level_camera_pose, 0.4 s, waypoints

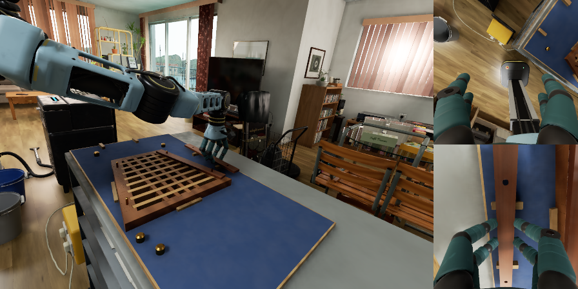R 16 336 749, 0 100 0, -74 0 -68, 22, tips 19 -19 130, 19 19 130, -19 19 131, -19 -19 130. L -645 64 742, 0 100 0, 97 0 -25, 112, tips 19 66 131, 19 -66 131, -19 -66 131, -19 66 131. Base. Camera 372, 3 35 94, 100 -8 0
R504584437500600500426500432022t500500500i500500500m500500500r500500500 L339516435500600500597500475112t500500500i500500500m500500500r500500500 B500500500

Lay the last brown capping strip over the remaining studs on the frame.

R504576437500600500426500432007t500516494i500473487m500472486r500527487
